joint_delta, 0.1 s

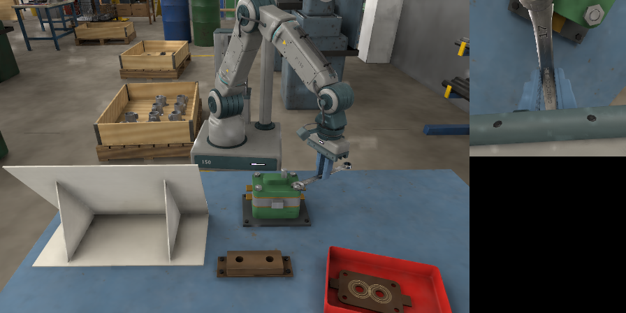R joints -37 24 6 100 -3 56 98, 435 324 120, -1 -1 -100, -81 -58 1, 16. Torso joints 450. Base. Camera 1234 164 635, -86 -10 -51, -11 99 -1

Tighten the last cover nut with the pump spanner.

R488519481467510504573484 B500500500
